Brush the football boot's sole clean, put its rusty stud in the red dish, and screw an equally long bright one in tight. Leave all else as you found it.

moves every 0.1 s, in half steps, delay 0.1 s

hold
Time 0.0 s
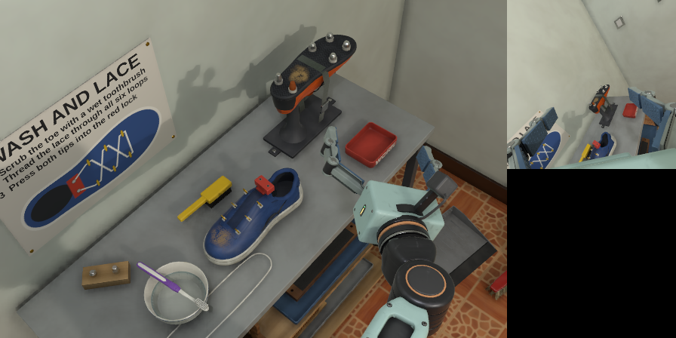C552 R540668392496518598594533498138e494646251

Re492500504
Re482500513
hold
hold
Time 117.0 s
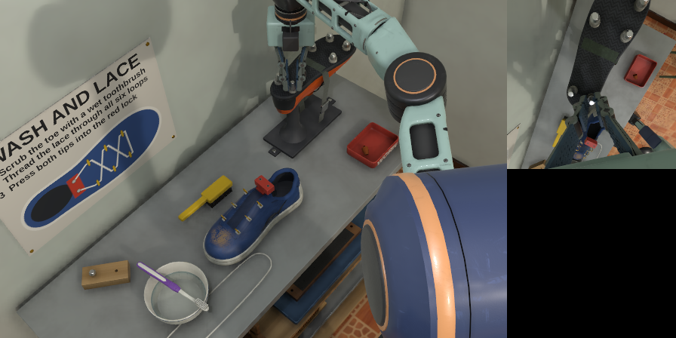C552 R509726488500600500600500495015e557663414

R500500500500508500500
R500500500500548500500
R500500500500590500500
R500500500500606500500e502496498
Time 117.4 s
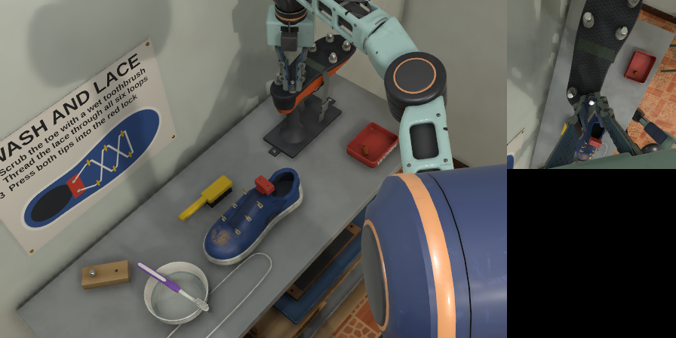C552 R510726488500600500598500479014e557662414

R500500500500612500500
R500498500500612500500
R500498500500612498500e496494498
R500498500500612498500
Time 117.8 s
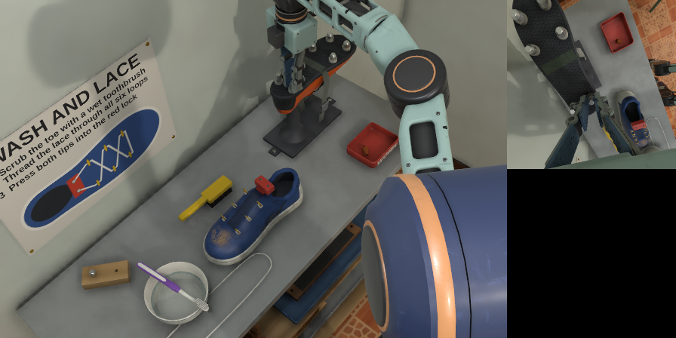C552 R510726488500600500551500414014e557660413

R500498500500612500500
R500498500500612500500e496496498
R500498500500612500500
R500498500500612500500
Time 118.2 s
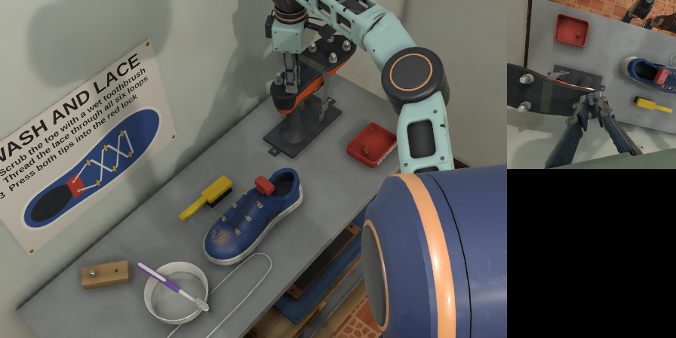C552 R510726488501600500468501405014e556659413

R500498500500612500500
R500498500500612500500e496496500
R500498500500610500500
R500498500500612500500
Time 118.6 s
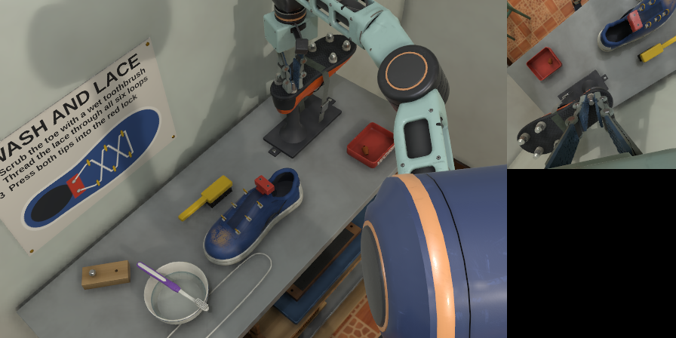C552 R510726488501600500408501461014e555658413

R500498500500610500500
R500498500500614500500e498494498
R500498500500612500500
R500498500500612500500
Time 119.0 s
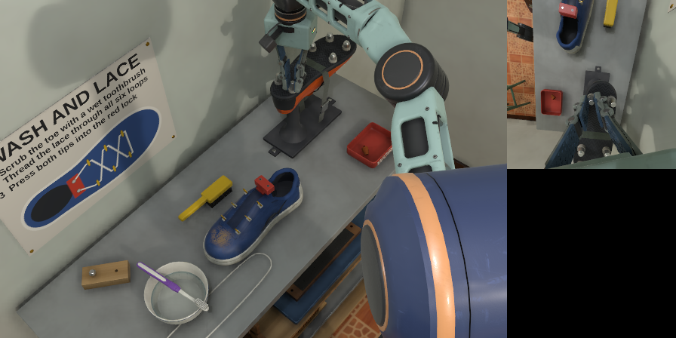C552 R510726488500600500410500544014e554656412

R500498500500612500500
R500498500500612500500e498494498
R500498500500612500500
R500498500500612500500
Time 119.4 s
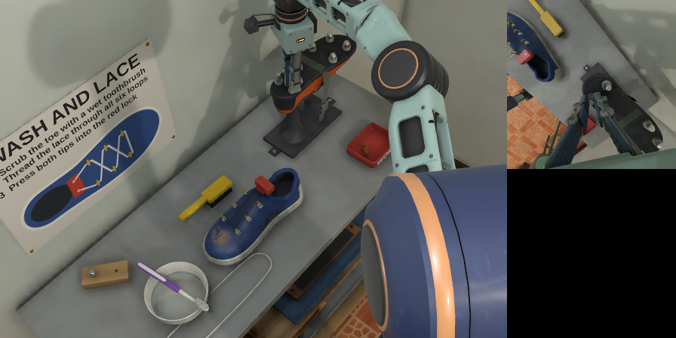C552 R510726488500600500474500596014e553654411

R500498500500610500500
R500498500500612500500e494490498
R500498500500606500500
R500498500500566500500
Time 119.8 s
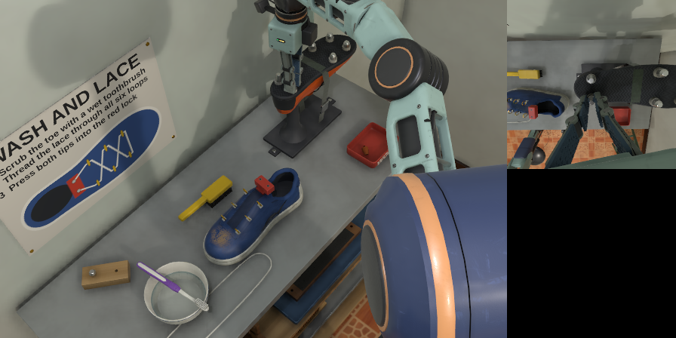C552 R510726488500600500555500583014e552651410

hold
hold
R500498500500500500500
R500498500500500500511
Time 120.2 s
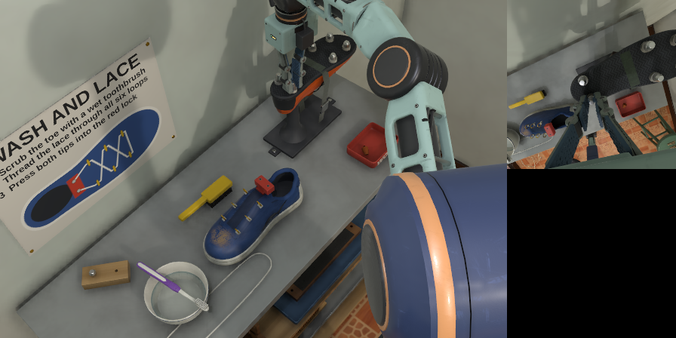C552 R510726488500600500577500564014e551650410

hold
hold
hold
R500500500498492500500
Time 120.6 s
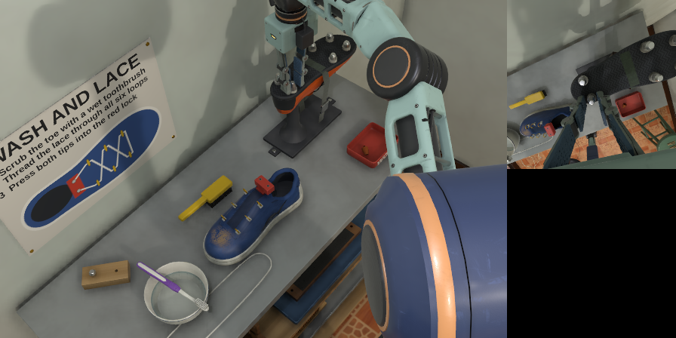C552 R510726488500600500577500564025e551650410

R500500500500454500500
R500502500500410500500e510512504
R502500500500390500500
R502502500500388500500
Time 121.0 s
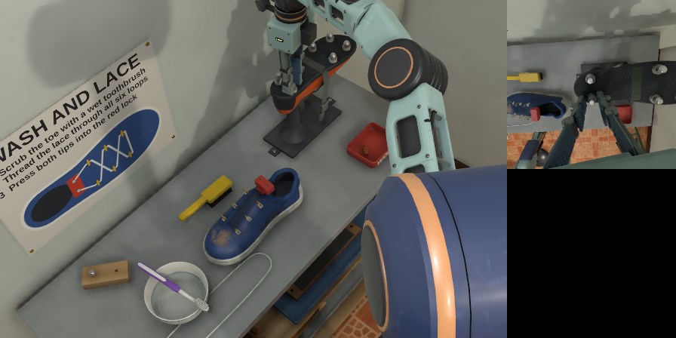C552 R509726488500600500541500591025e551652411

R500500500500388500500
R500500500500388500500e506514506
R500500500500388500500
R500502500500390500500
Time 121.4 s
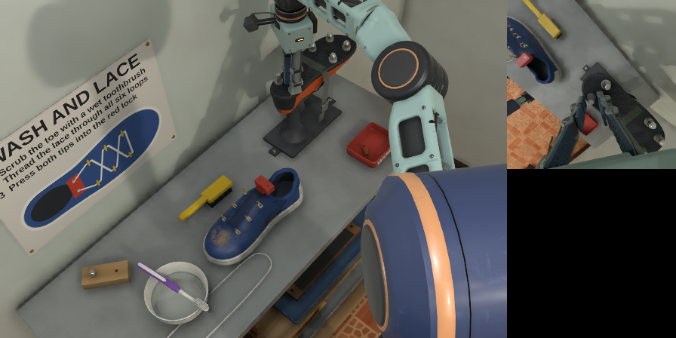C552 R510726488500600500458500591025e553654411

R500500500500388500500e506512502
R500500500500388500500
R500500500500388500500
R500500500500388500500
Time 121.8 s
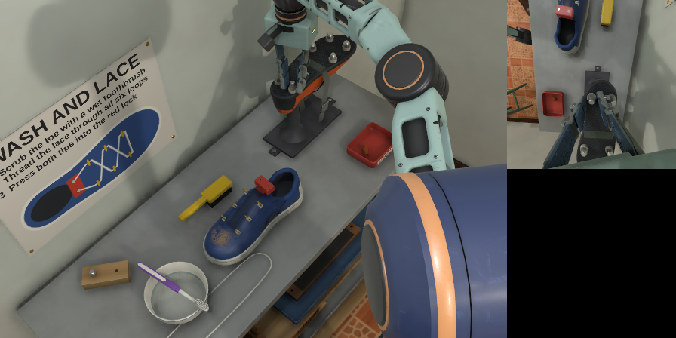C552 R510726488500600500404500529025e554656412

R500500500500386500500e506512504
R500500500500388500500
R500500500500388500500
R500500500500386500500
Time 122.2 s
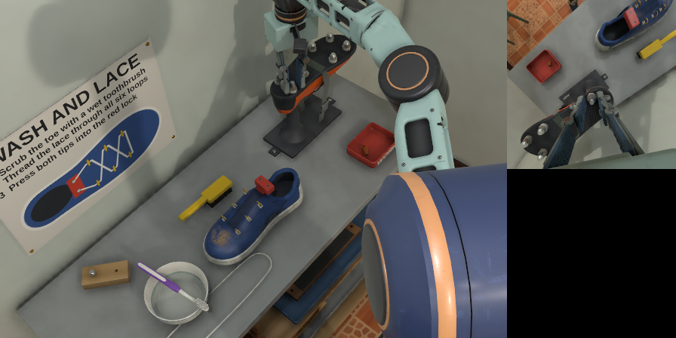C552 R510726488500600500415500447025e555658413

R500502500500388500500e506512504
R500502500500390500500
R500500500500388500500
R500498500500388500500
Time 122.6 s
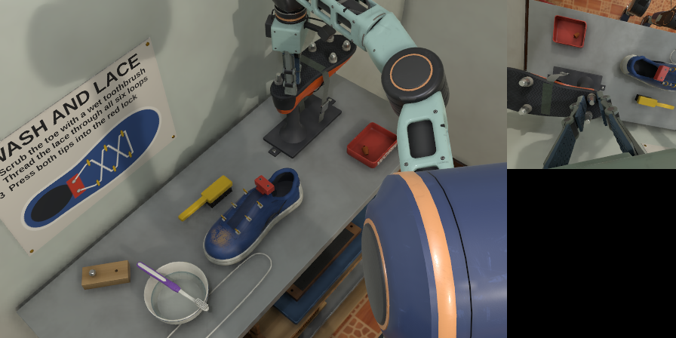C552 R510726488500600500485500401025e556659413

R500500500500390500500e504512502
R500502500500388500500
R500502500500388500500
R500498500500388500500
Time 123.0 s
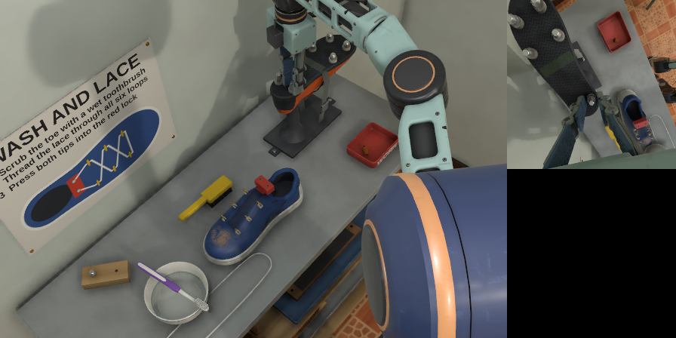C552 R510726488500600500564500423025e556661414

R500498500500388502500e506510502
R500500500500396502475
R500502500500434500500
R498500500502478500500
